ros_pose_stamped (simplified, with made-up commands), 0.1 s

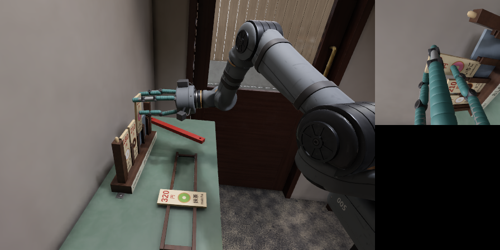R 655 -401 234, 99 -2 -14, -9 -84 -54, 65. Camera 446 254 515, 5 -88 -48, -100 -8 5
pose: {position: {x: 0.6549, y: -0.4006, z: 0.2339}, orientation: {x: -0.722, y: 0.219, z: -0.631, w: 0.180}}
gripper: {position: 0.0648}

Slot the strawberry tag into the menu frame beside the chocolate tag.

pose: {position: {x: 0.6567, y: -0.3948, z: 0.2147}, orientation: {x: -0.729, y: 0.207, z: -0.631, w: 0.165}}
gripper: {position: 0.0553}
